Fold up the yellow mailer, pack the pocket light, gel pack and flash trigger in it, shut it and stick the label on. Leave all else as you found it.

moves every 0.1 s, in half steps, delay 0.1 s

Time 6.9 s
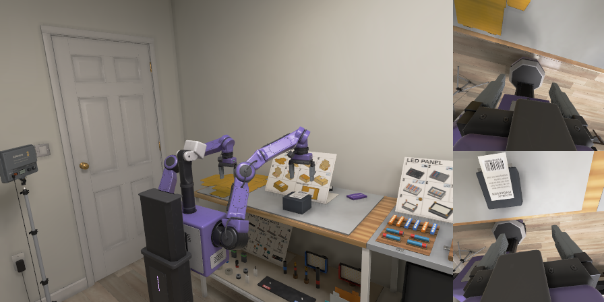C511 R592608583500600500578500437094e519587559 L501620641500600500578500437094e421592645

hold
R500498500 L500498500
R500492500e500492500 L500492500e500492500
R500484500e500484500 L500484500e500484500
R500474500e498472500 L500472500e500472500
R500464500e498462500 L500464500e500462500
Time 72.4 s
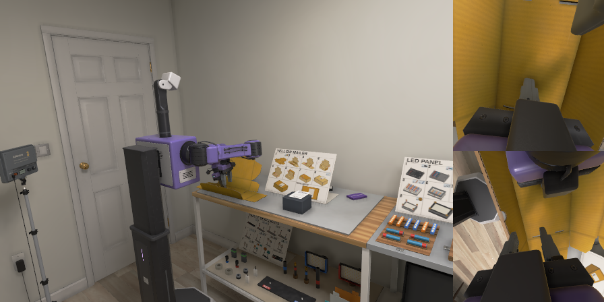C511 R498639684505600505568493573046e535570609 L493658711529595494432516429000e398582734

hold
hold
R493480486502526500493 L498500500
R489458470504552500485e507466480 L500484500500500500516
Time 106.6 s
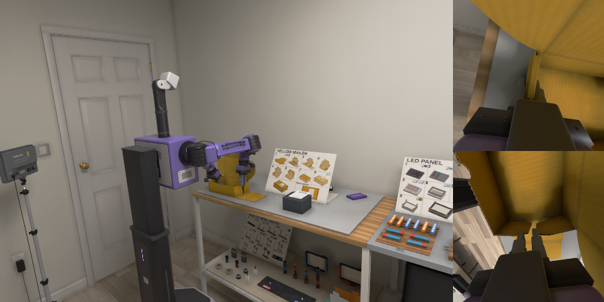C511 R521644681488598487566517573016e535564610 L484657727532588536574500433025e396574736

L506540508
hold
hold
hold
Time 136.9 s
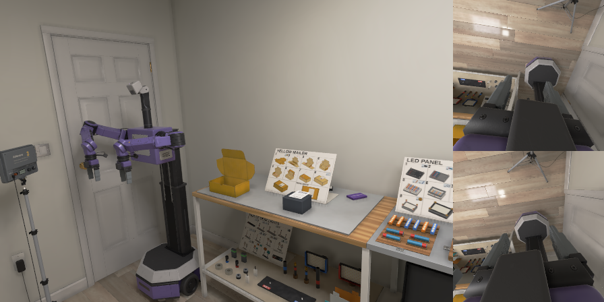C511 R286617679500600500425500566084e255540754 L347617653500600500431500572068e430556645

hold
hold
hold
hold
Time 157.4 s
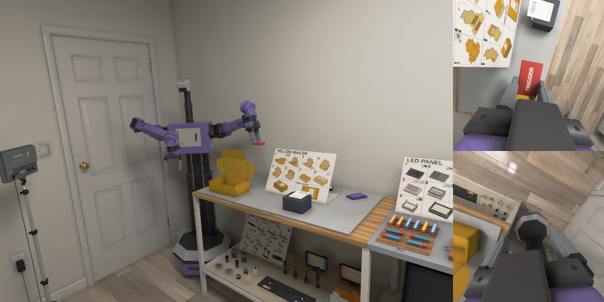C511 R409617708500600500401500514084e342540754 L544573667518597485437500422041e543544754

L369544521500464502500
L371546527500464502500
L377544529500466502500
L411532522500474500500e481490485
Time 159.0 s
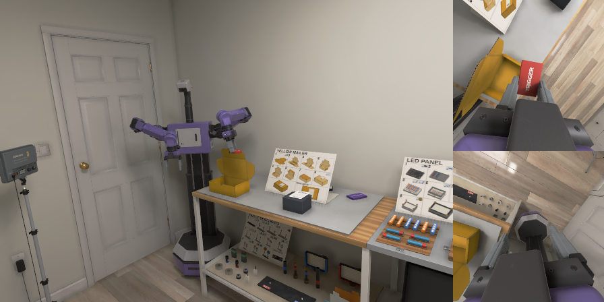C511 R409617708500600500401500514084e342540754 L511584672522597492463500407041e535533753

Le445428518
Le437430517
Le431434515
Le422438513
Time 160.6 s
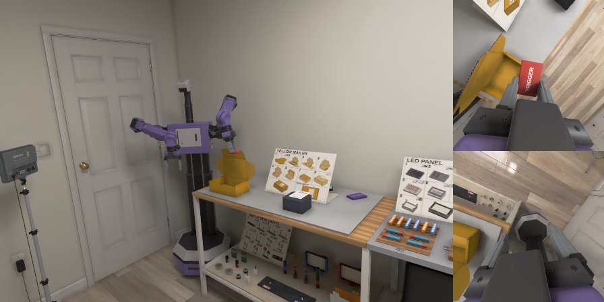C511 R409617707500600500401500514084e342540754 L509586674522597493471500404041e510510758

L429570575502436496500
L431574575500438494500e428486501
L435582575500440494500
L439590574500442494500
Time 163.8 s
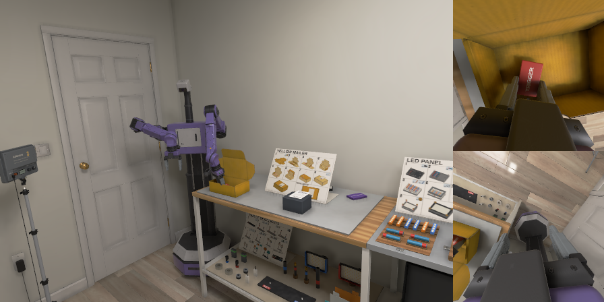C511 R409617708500600500401500514084e342540754 L489653708525596512544500410041e477525740

L500522500
hold
L500504502
hold
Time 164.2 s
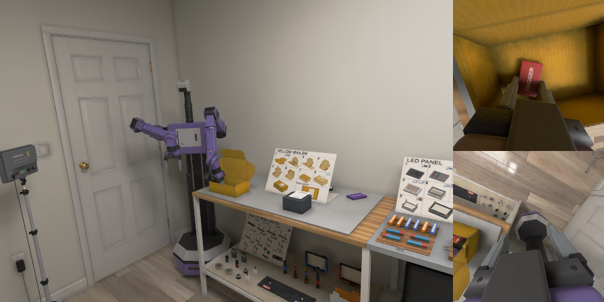C511 R409617707500600500401500514084e342540754 L489657708524596512544500410041e477528738

hold
hold
L500500500500500500510
hold
hold
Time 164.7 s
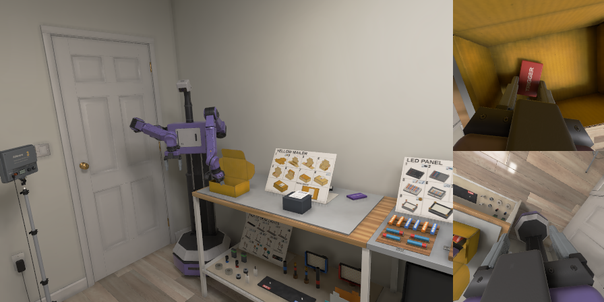C511 R409617708500600500401500514084e342540754 L489657708524596512544500410051e477528738

hold
L500492500
L498460498
L496422494
L487384486
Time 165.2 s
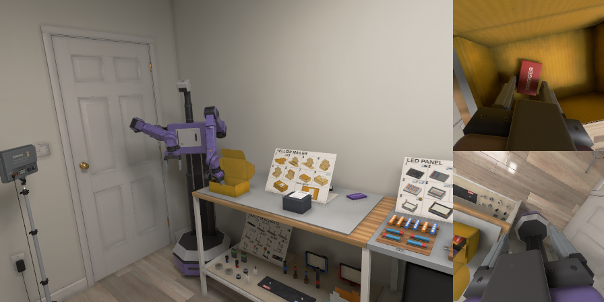C511 R409617707500600500401500514084e342540754 L489652707524596512544500410051e477525740

L481368481500504500505e521422563
L473386479504526506500
L469418479509552514508
L467446481513574520500
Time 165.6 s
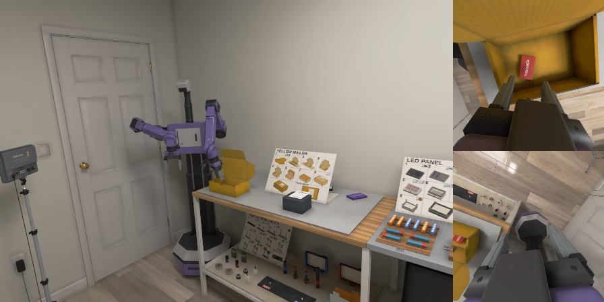C511 R409617708500600500401500514084e342540754 L486635705524597511539501408061e479516748

L465458481513584522505
L465460481511588522500e570490509
L463460483509588520504e572496507
L463460483507590520500
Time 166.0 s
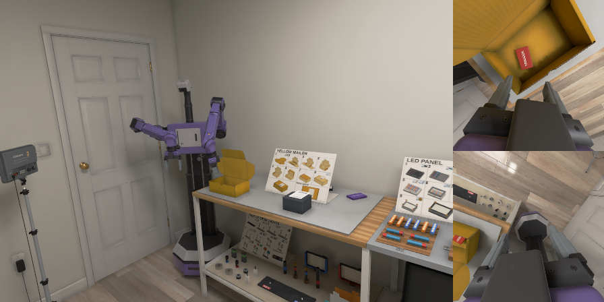C511 R409617707500600500401500514084e342540754 L480628702517598508494509401070e489512750

L463460481507590518505
L465460481505590518500
L465462481503588516505e562512504
L465462481501588516500e562516502
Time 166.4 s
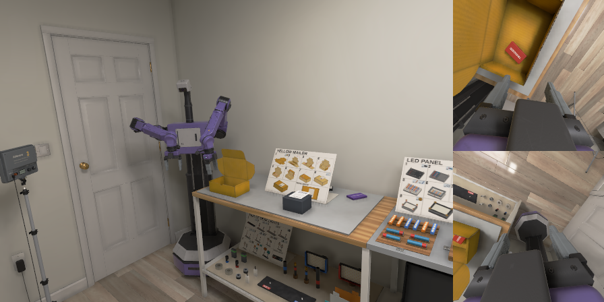C511 R409617708500600500401500514084e342540754 L475622699510599504446509416080e500512751

L465460483499590516505e560520500
L465460483499590514500e556522500
L467462483496586512500e550522498
L475472487496562510500
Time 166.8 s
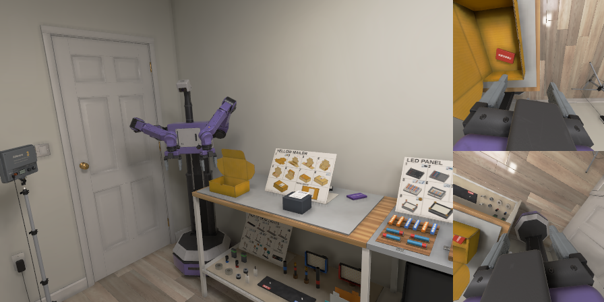C511 R409617708500600500401500514084e342540754 L469616697503600501412503452084e510515752

hold
hold
hold
hold
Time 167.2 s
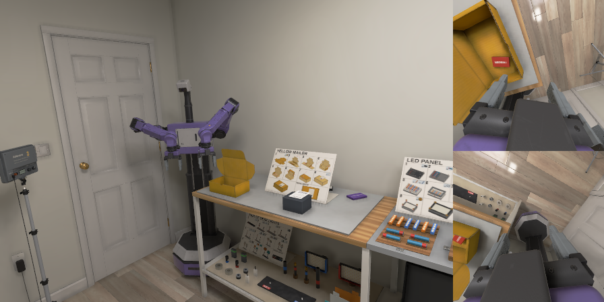C511 R409617708500600500401500514084e342540754 L467613695500600499404499471084e514517752

hold
B500500496
B500500488
B500500474
R496500500 L496500500 B500500460
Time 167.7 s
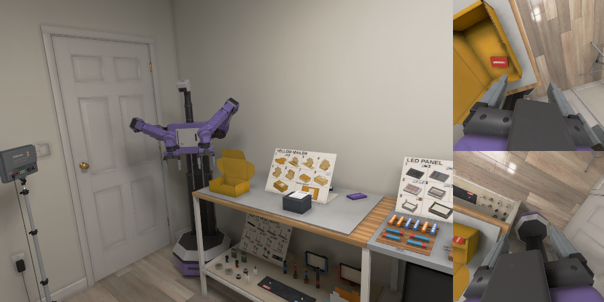C511 R407617708500600500401500516084e341540755 L464613695499600499404499473084e513517751

B500500447
R494500500 L494500500500502498500 B500500437
B500500429
R498500502 L498500500 B500500423
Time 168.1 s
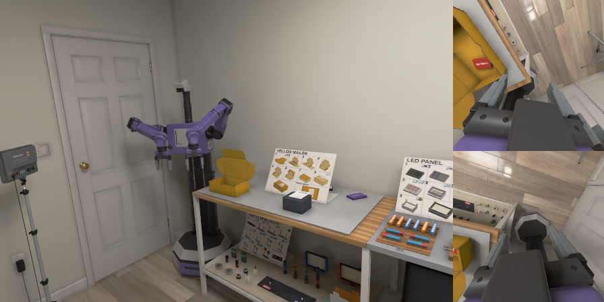C511 R389617713500600500405500531084e332540768 L443613691500600499401499488084e502517740

B500500420
L498498502 B500500419
L498498502 B500500421
B500500425
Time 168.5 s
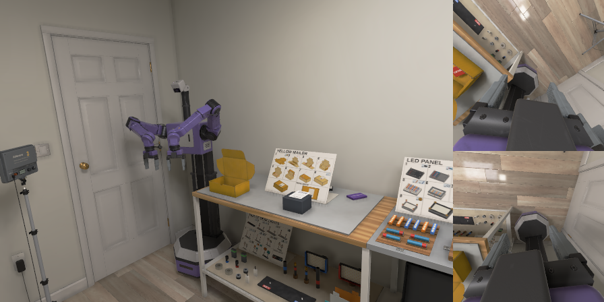C511 R365617726500600500414500552084e322540791 L413613692500600499401500511084e481517726

B500500432
L502500500 B500500441
B500500452
B500500464
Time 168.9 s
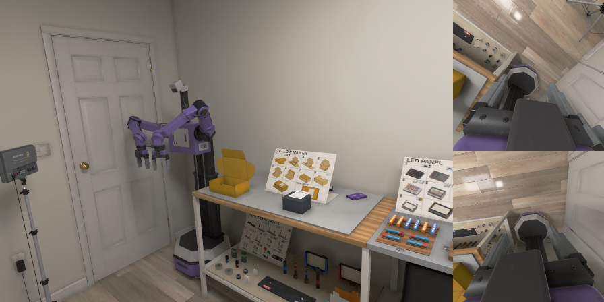C511 R347617740500600500425500567084e318540813 L388613698500600499404500530084e461517718

R502498498 L504500498 B500500478
B501500492
R504498496 L506500498 B508500499
L504500498 B518500501
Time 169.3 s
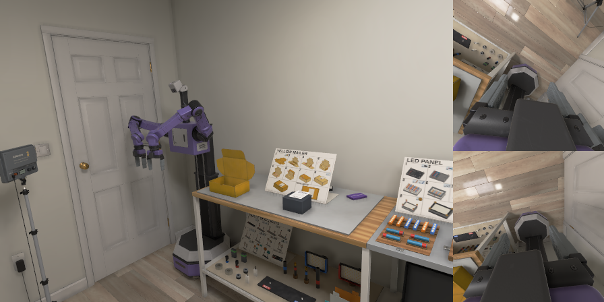C511 R343617744500600500429500571084e317540821 L382613700500600499406500535084e453517716

L500502496502498500500 B530500501
B541500501
B552500501
B560500500
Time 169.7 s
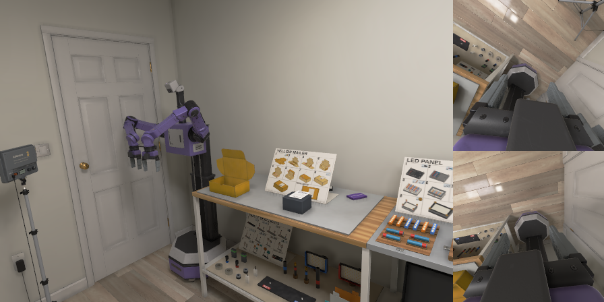C511 R334617735500600500429500571084e310540813 L373613691499600500406500534084e446517709

R498502498 B565500500
B569500500
B571500501
L498500500 B571500501
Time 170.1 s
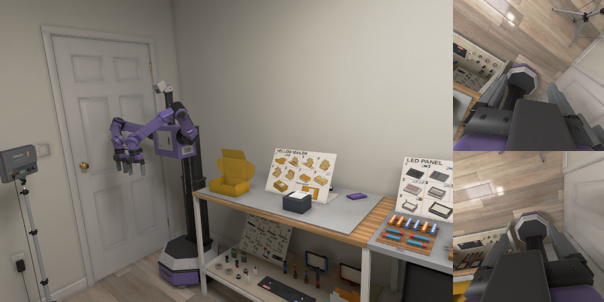C511 R315617715500600500429500571084e292540795 L354613671500600500406500534084e428517691

B568500501
B563500500
B556500500
B547500500
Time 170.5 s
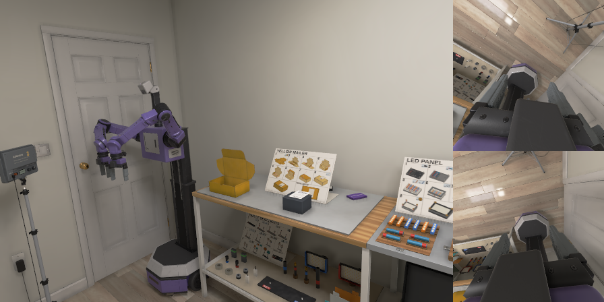C511 R295618696501600500429500570084e272540775 L335613652500600500406500534084e409517671

B537500501
B526500500
B514500500
B505500502
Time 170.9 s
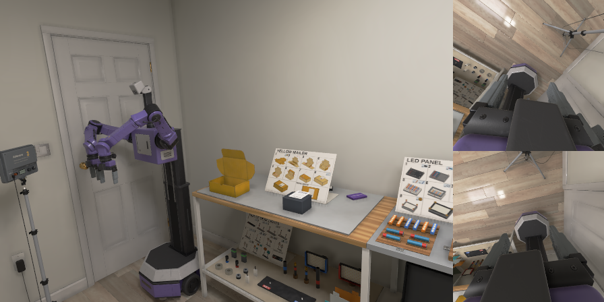C511 R286618686501600500429500570084e261540763 L325613642500600500406500533084e397517660

B503500507
B506500514
B511500521
R498504494 L498504494 B515501528
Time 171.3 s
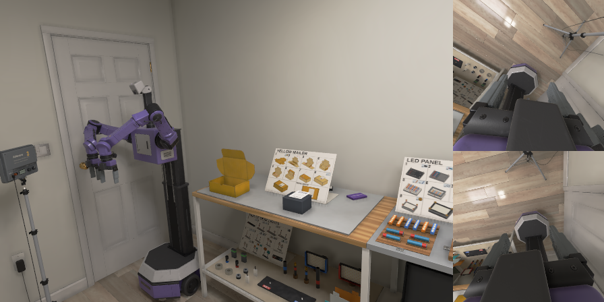C511 R287617683500600500427500569084e259540760 L327612640499600500405500531084e398517658

B519501535
B522501542
L504498500 B526501547
R502498500 B529502554
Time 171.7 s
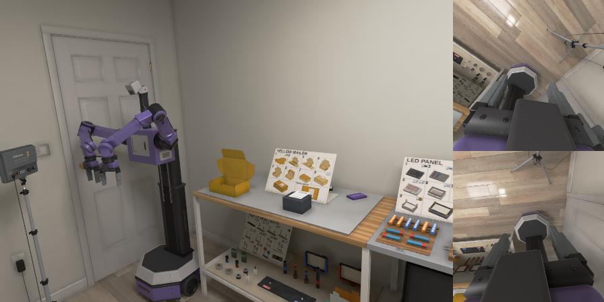C511 R291617668500600500420500561084e255540744 L335613629500600500402500521084e403517656

B532502559
B535502564
R502500496 L502502498 B538502568
B540503574
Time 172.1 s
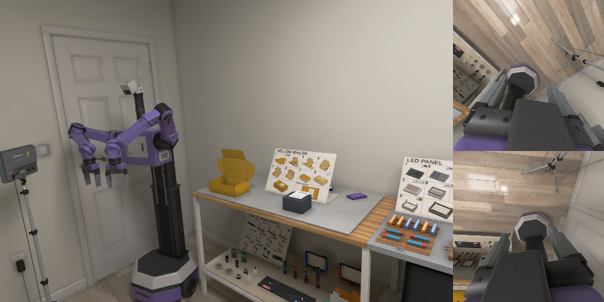C511 R300617645500600500411500546084e253540715 L351613614500600500400500504084e413517652

B542503578
R504500500 B544503581
B545504583
B546504587
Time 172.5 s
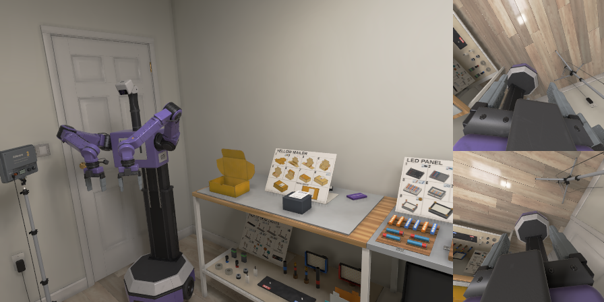C511 R319617618500600500403500525084e257540676 L375613600500600500402500482084e426517650

L502500500 B547504588
B548504588
B549504590
B549504590
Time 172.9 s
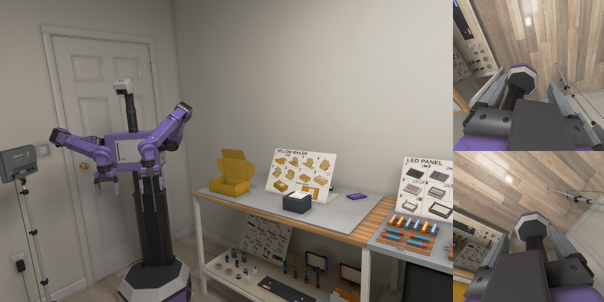C511 R346617594500600500400500500084e271540635 L405613590500600500409500458084e442517652

B549504589
B548504588
L502500502 B547504587
B545504585
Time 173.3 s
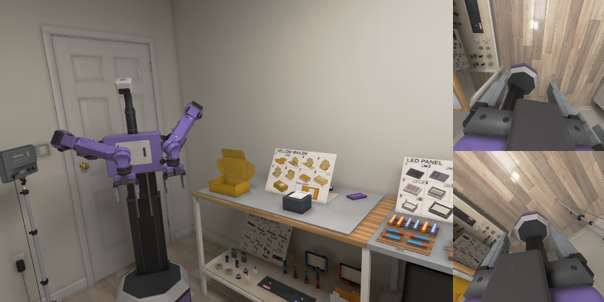C511 R383617575500600500404500472084e303540589 L440613588500600500425500434084e460517659

B544504581
B542504577
B540504574
B538504569
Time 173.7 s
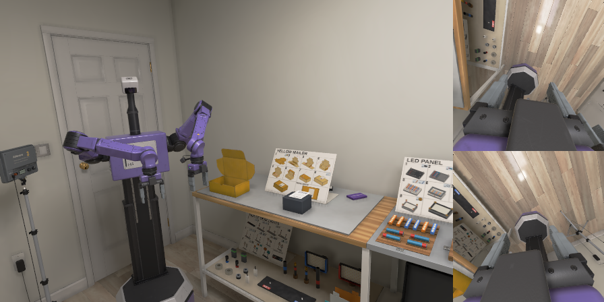C511 R411617569500600500412500453084e327540569 L465613593500600500440500420084e469517666

B536503563
B533503557
L498498500 B529503553
B526502547
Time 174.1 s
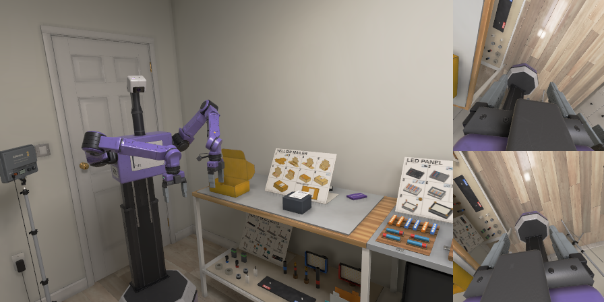C511 R438617568500600500422500438084e356540553 L487613602500600500456500410084e477517674

B523502539
R496498500 L496498500 B520502533
B516502528
L498500498 B512501520
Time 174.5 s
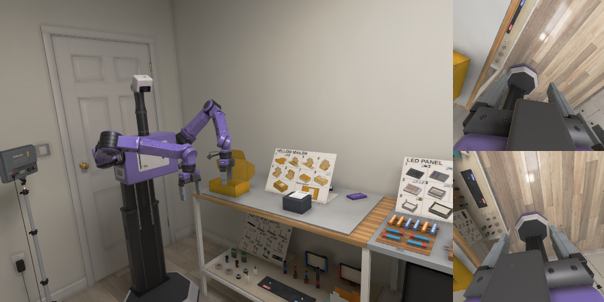C511 R455617570500600500430500429084e377540545 L499613610500600500467500406084e482517681

B508501514
R496498500 L496498498 B504501508
hold
hold
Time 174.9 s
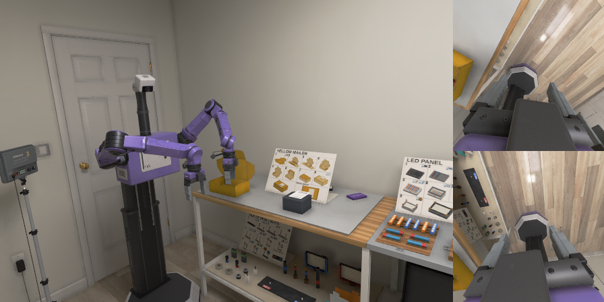C511 R460617571500600500432500427084e384540542 L503613611500600500470500405084e483517682

R498500500
hold
hold
hold
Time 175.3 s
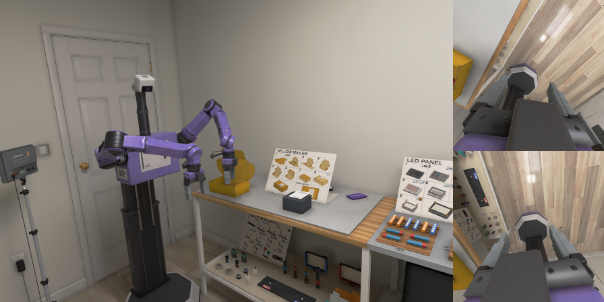C511 R460617571500600500432500427084e384540542 L502613611500600500470500405084e483517682

hold
hold
B500500500
B503500500
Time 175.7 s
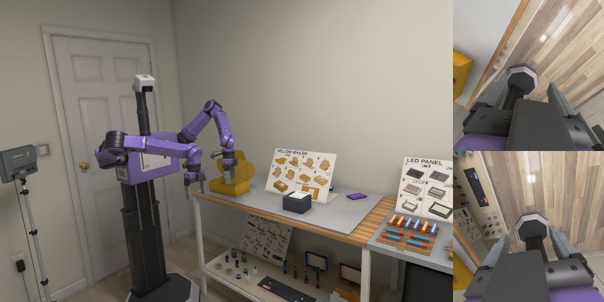C511 R460617571500600500432500426084e384540542 L503613612500600500470500405084e483517682

B507500499
B513500498
B518500495
B524500494
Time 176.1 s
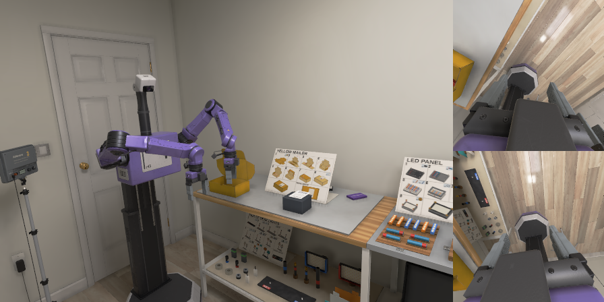C511 R463617570500600500433500426084e387540540 L505613611500600499471500404084e485517681

B529499492
B534499491
B539499490
B544499491
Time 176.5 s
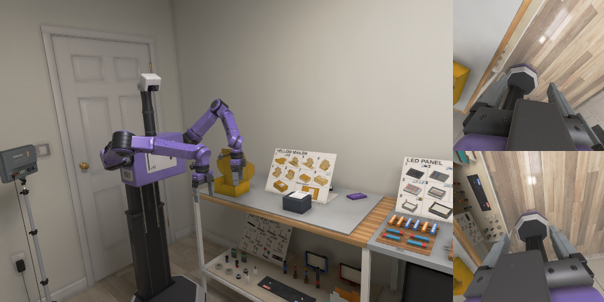C511 R472617561500600500433500426084e395540533 L514613602500600500470500404084e493517674

B549499491
B553498492
B557498492
B561498493
